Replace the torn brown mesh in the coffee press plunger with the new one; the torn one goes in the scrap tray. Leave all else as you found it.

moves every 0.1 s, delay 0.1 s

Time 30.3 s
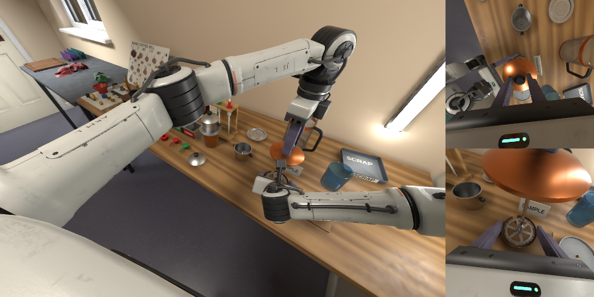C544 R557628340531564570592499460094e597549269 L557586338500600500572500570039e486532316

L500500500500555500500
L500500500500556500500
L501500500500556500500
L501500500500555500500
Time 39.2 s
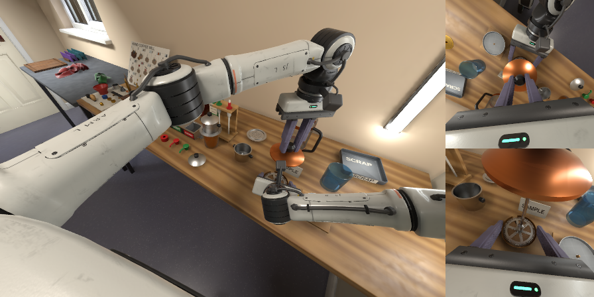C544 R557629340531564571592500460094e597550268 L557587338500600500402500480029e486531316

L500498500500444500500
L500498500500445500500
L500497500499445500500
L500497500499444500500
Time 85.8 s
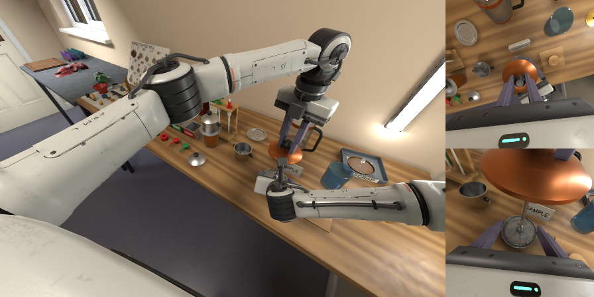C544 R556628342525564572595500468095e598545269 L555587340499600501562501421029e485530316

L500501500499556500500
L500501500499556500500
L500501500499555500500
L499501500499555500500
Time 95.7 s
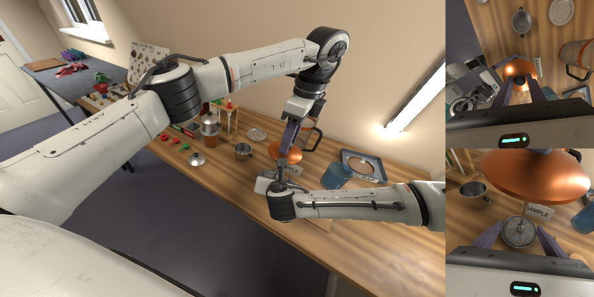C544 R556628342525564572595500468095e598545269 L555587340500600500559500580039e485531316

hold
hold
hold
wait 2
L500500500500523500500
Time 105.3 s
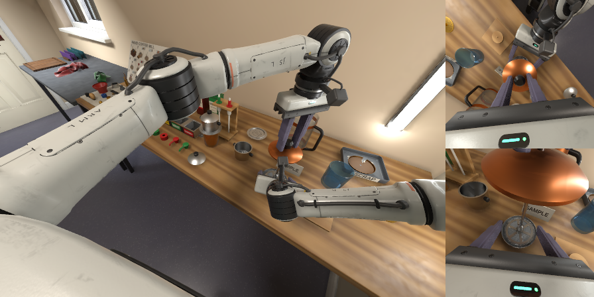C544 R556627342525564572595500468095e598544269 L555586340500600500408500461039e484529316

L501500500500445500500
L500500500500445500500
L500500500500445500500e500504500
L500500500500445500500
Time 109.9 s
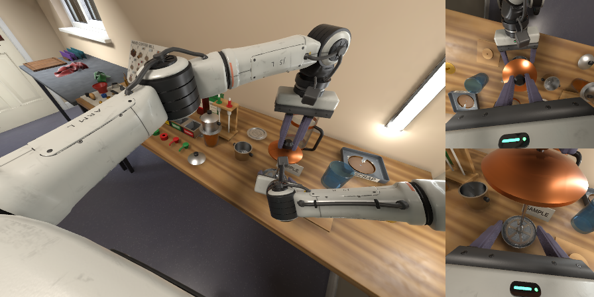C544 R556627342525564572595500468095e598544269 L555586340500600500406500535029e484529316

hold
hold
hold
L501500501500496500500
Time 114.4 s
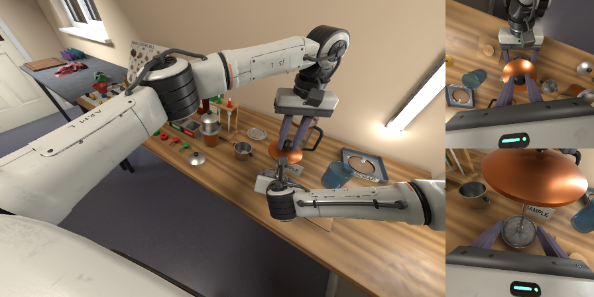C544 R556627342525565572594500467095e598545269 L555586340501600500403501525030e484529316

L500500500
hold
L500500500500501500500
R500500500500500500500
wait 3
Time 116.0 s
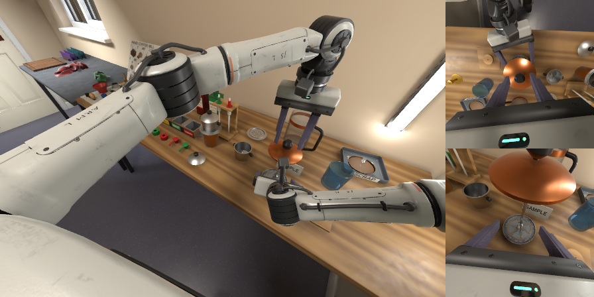C544 R554624338525565572595500468110e599543268 L555581340501600500410501543056e484527316

R489469466 L491476492
R488468465500500499515 L483482485500500500521
R488470466 L475485480
R489472468500500500515 L470485475499500500530e463486511
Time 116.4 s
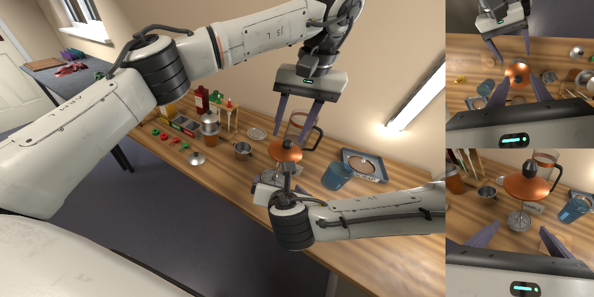C544 R549610323524565572595500468123e601537267 L550571335500600501410500543061e480522317

R492478474 L470485473e463479507
R495484482 L471487475499500501504e468481504
R497492491 L477491481e477488502
R499498497 L485494487e485494501
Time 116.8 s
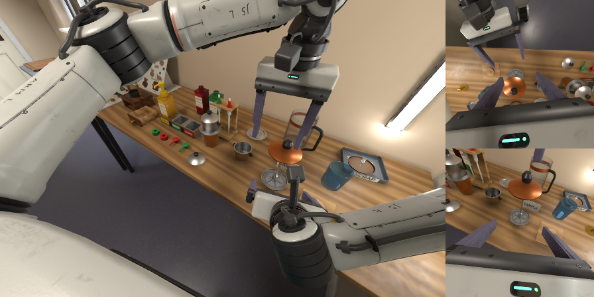C544 R546602313524565572595500468128e601532268 L537566325500600501410500544090e465515321

L493496493e493499501
L497498497
hold
L500501500500500500500
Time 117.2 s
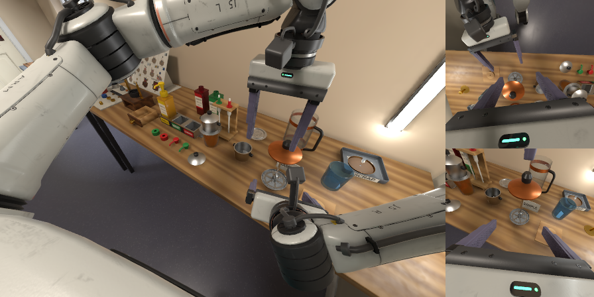C544 R546602313524565572595500468128e600532268 L534564322500600500410500544090e461514321

hold
hold
hold
hold
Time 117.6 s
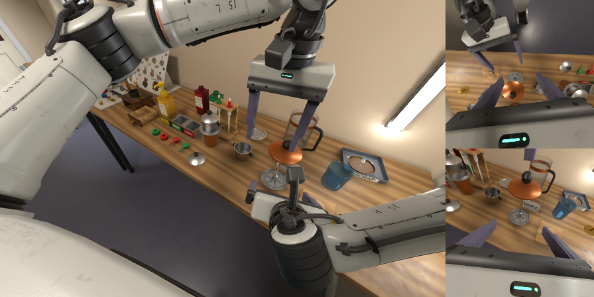C544 R546602313524565572595500468128e600532268 L534564322500600500410500544090e461514321

hold
hold
hold
hold
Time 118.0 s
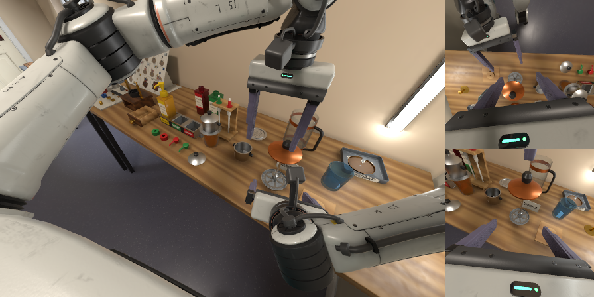C544 R546602313524565572595500468128e600532268 L534564322500600500410500544090e461514321

done
